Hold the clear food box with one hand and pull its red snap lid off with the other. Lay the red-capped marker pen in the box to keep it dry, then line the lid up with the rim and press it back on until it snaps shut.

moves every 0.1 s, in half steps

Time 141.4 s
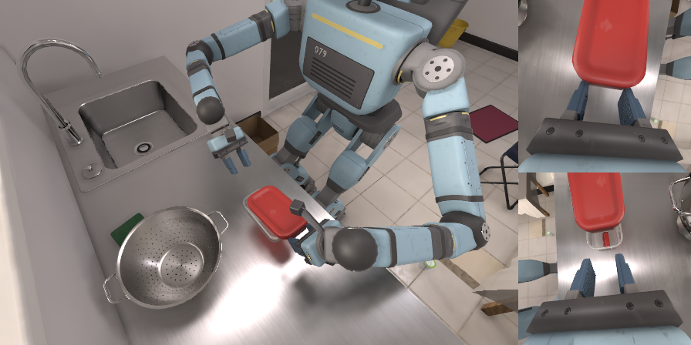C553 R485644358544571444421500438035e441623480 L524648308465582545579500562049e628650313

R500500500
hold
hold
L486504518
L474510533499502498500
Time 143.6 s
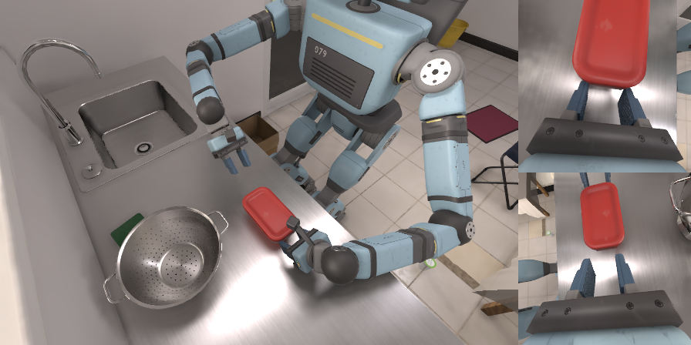C553 R485644358544571444421500438035e441623480 L520666313456569557579499561049e631661320

R515504481 L500500500500500500531
R532508460
R547512441
R556514428 L503500496
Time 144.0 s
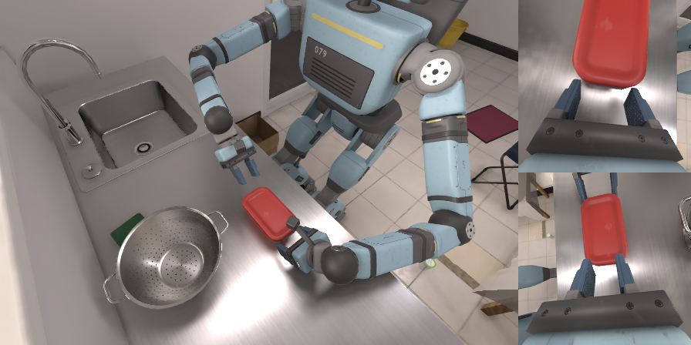C553 R491646350544571445421501438035e445624472 L520666313456569557579499561070e630661320

R561516421 L512492483e504498498
R562520423 L526482467500502500500e510492493
R552532434 L536466456
R540542449 L538448450
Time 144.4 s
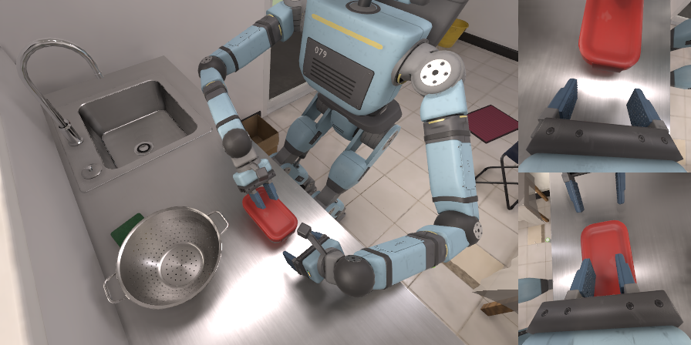C553 R504651334544571445421501438035e456625455 L525662307457569558579499561080e633659319

R523540471 L538432450
R511532486 L536426451
R505528496 L535424454
R502528499 L533430457
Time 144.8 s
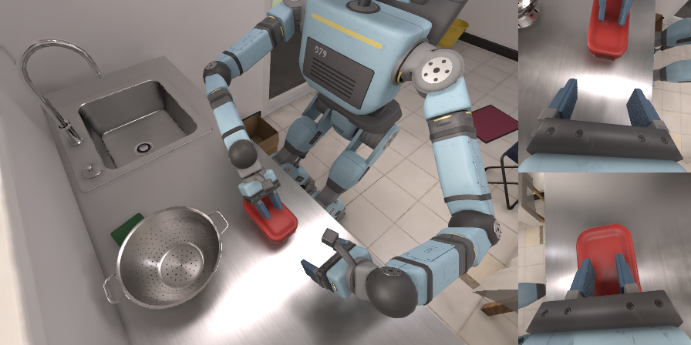C553 R508657329544570444421500438035e460628451 L534644295457569557580500561080e635650314

R500534500 L527446464
R499538498 L516466474
R496538497 L505486484
hold
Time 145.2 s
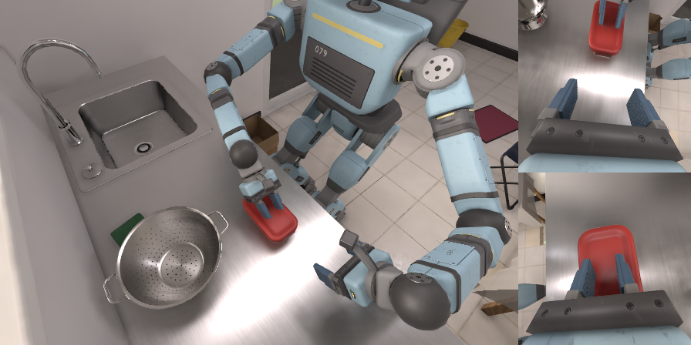C553 R508657330544569443421500438035e461629452 L538637291457569557580500561080e636646311

R496526497
R496510497
R496492497
R499476498
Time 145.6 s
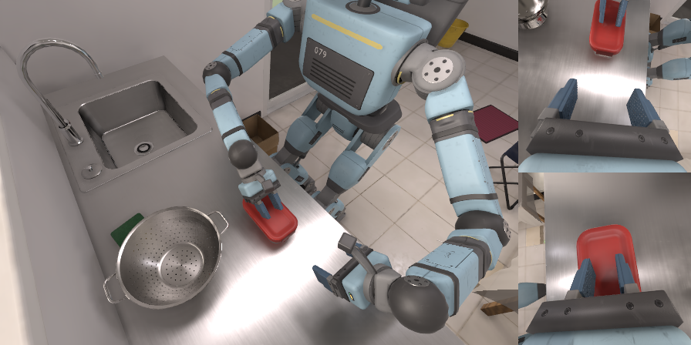C553 R507656329544571444421501438035e460628451 L537638291457569558580499561080e636646311

R500474500 L500498500
hold
hold
hold
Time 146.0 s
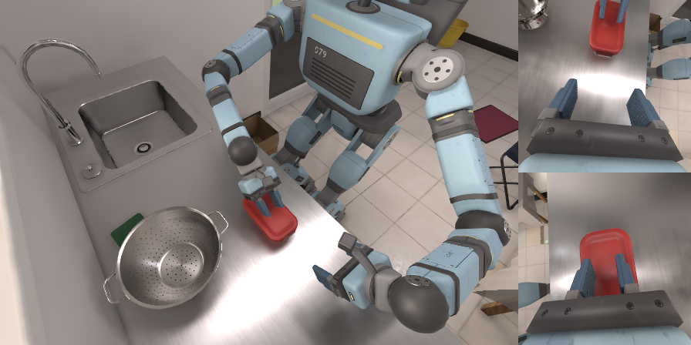C553 R508654329544571444421500438035e460626451 L537638291457569558580499561080e636646311

R500500500
hold
hold
hold
R495482507500500500540
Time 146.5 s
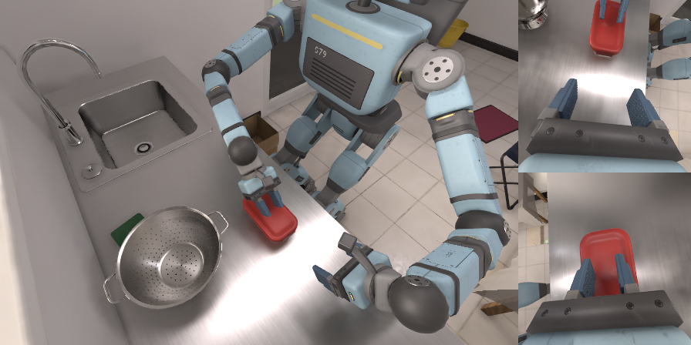C553 R508653329544571444421500438035e460626451 L537638291457569558580499561080e636646311

R488462517500500500540
R476448532500500500540
R465446546500500500527
R453452559
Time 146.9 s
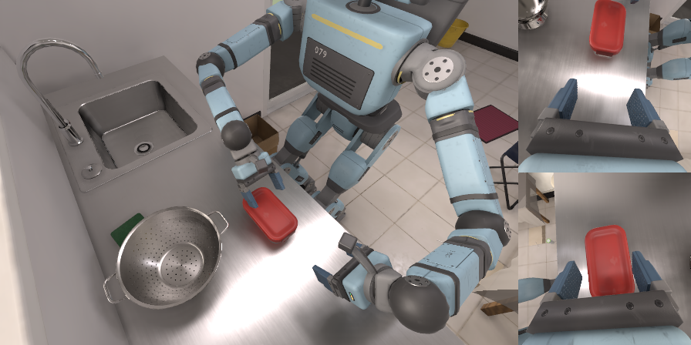C553 R503643336543571444421500439080e454622457 L537638291457569558580499561080e636646311

R450458562
R451462564
R456466560
R463474547e473486549
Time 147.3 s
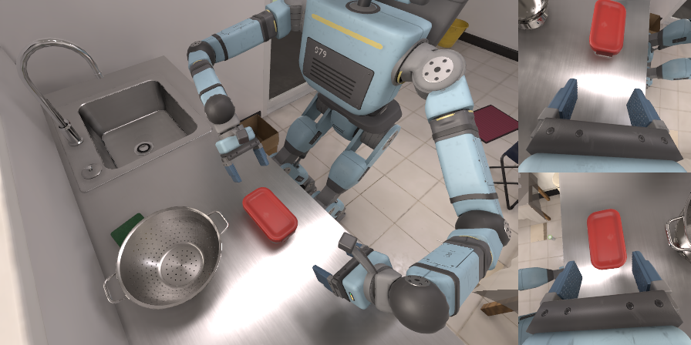C553 R493636348543571444421500439080e445618470 L537638291457569558580499561080e636646311

R475482530e483490533
R487492515e492494515
hold
hold
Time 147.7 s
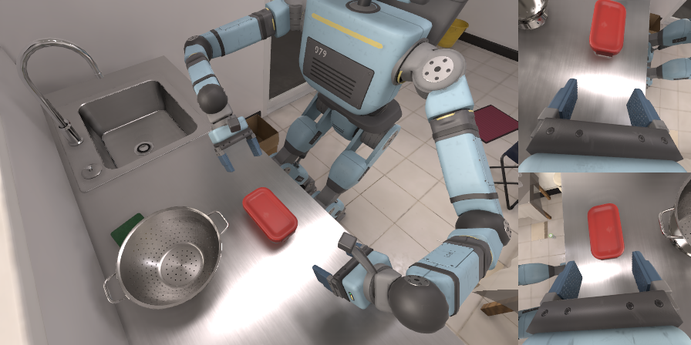C553 R488632354543571444421500439080e442617475 L537638291457569558580499561080e636646311

hold
hold
hold
hold
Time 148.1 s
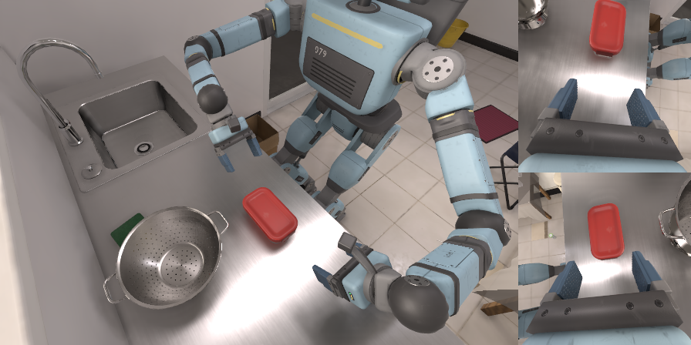C553 R488632354544571444421500438080e442617475 L537638291457569558580499561080e636646311

R500500500
hold
hold
hold
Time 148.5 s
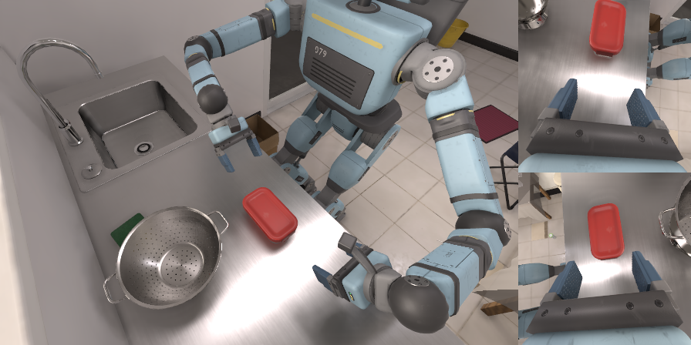C553 R488632354544571444421500438080e442617475 L537638291457569558580499561080e636646311

done
